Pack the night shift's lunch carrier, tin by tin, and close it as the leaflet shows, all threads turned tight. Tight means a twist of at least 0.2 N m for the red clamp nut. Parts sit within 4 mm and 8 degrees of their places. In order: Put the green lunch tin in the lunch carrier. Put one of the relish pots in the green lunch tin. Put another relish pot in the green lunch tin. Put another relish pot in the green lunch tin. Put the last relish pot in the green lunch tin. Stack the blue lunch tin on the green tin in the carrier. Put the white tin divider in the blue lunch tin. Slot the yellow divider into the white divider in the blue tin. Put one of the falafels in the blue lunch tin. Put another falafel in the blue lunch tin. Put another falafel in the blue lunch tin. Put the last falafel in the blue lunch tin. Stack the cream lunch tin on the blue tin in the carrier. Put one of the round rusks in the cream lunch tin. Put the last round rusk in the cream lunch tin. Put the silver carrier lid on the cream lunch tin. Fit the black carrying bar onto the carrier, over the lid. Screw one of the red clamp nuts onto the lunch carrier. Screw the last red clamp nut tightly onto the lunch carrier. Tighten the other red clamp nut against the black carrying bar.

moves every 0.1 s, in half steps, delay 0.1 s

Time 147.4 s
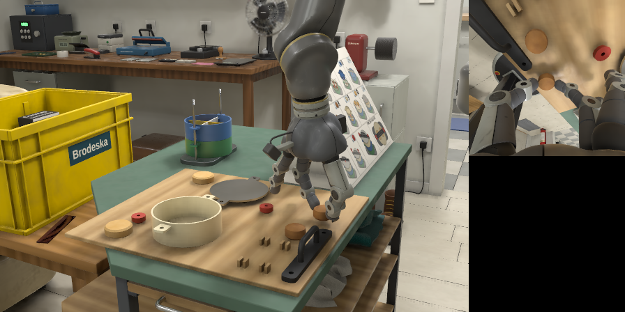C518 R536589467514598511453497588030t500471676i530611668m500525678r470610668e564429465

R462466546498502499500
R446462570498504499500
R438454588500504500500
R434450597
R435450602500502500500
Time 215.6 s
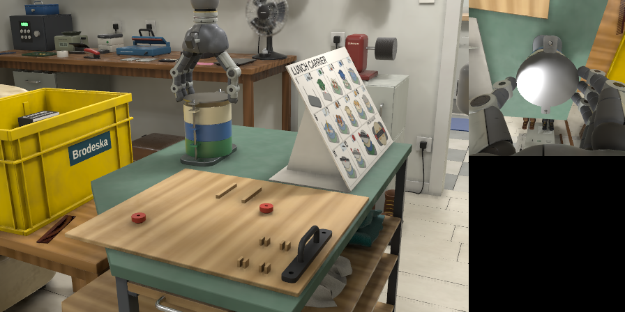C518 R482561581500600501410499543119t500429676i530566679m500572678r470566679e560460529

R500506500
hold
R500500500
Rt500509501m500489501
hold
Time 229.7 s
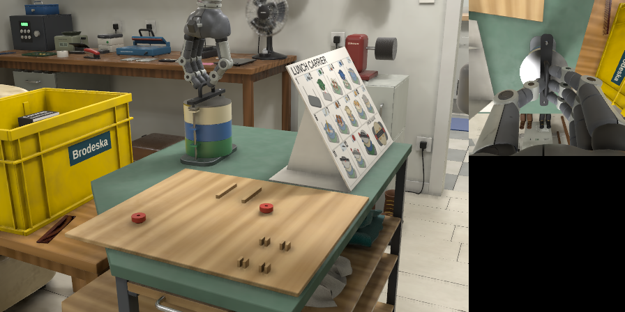C518 R481552581492600504410492543004t500485676i530512678m500512678r470512678e566452530

R500508500
hold
hold
R503508499
hold
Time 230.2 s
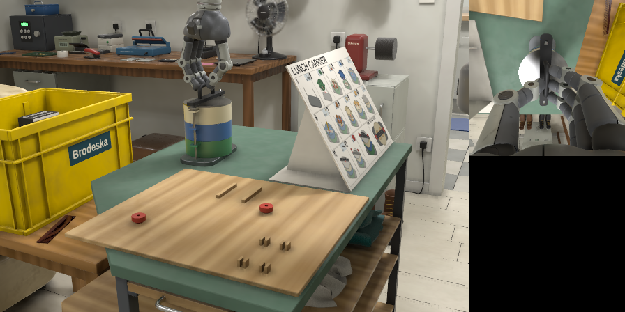C518 R481552582492600504410491543004t500486675i530512678m500513678r470512678e566452530

hold
hold
R503506499503500503500
R503502497506500507500
R505500498506500507500
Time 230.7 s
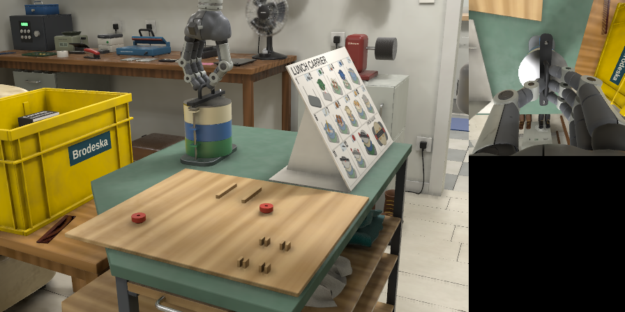C518 R481552581489599506410488543004t500486675i530512678m500513678r470512678e568450529

R503498499506500507500
R502498501
hold
hold
R498500499
R499498497
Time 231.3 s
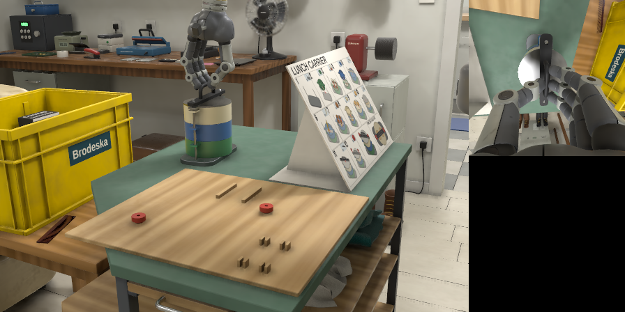C518 R482552581487599509411484542004t500486675i530512678m500513678r470512678e569447528

hold
R501500498
R503500499
R501500503
R500500504
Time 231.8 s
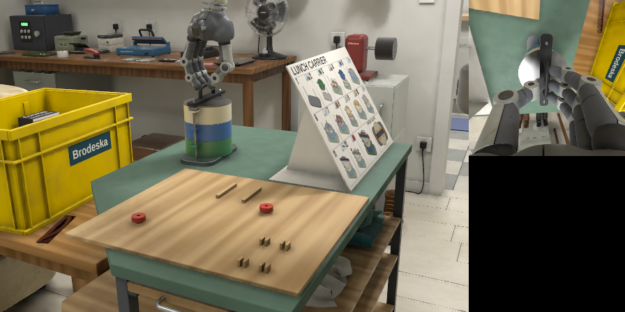C518 R482552581487599509411484542004t500486675i530512678m500513678r470512678e570447528

R499506502
R501510498
hold
R500502500
hold
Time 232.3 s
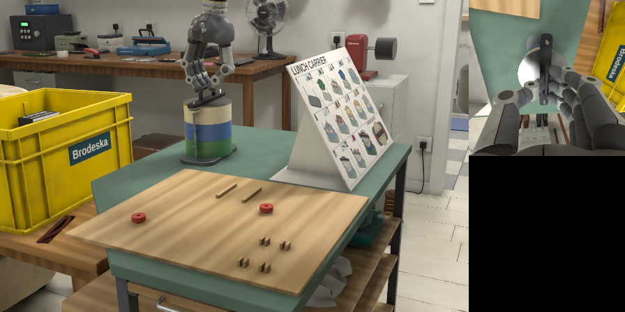C518 R482553581487599508411484543004t500486675i530512678m500513678r470512678e569447528

hold
hold
Rt500512496i500496499m500492497r500497499
Rt500493505i500521506m500513505r500521506
Rt500458509i500570503m500535507r500570503
Rt500435505i500597488m500565503r500596488
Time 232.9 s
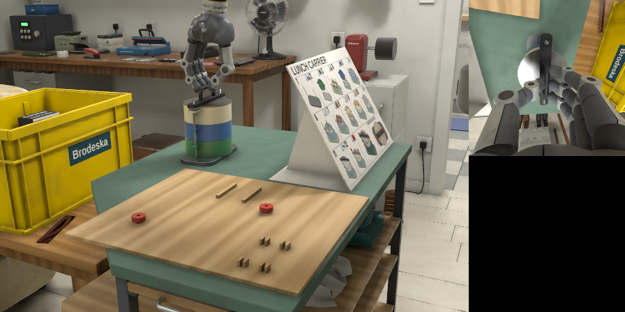C518 R482553581487599508411484543010t500484677i530521681m500518681r470521681e569447528

Rt500432497i500583480m500564496r500583480
Rt500456494
Rt500475493m500522493r500518489
Rt500487495i500514489r500514489
Rt500490496r500510492
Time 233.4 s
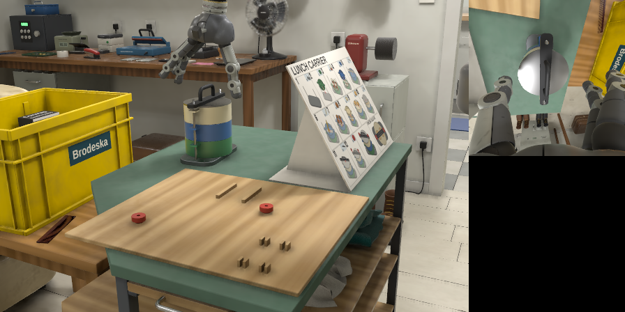C518 R482554581487599509411484542150t500414679i530615665m500587679r470615665e569447528

R499496497t500503498m500492500
R500488496t500509499m500488500
R501472481t500510499m500488500
R500456460t500510499m500489500
R502456430499500497500t500508499m500489500
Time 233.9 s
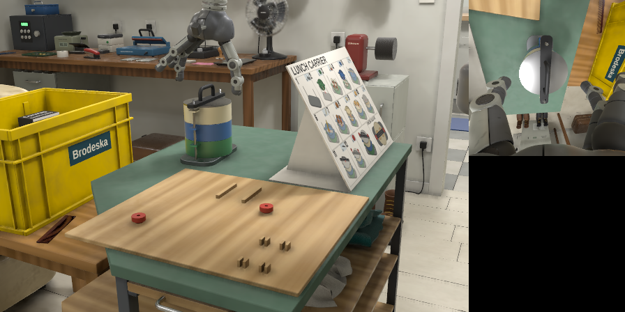C518 R482549578486599509411484543135t500419676i530624657m500577678r470625657e571443525

R504470403498500495500t500508500m500489500
R509486384496500494500t500507500m500489500
R514496375496500494500t500507500m500489500
R519500375t500507500m500489500
R523500374498500495500t500508500m500489500
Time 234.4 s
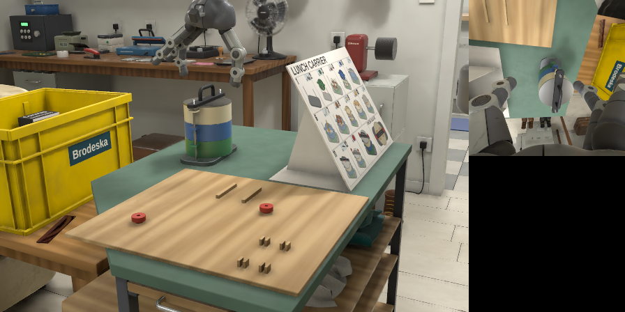C518 R484544549490599507410488543108t500429676i530624657m500560678r470625657e574430510

R531502377496500494500t500508500m500488500
R534510380496498494500t500509500m500488500
R539528382496498494500t500509500m500488500
R542552386495500496500t500510500m500488500
R546570393495500496500t500510500m500488500
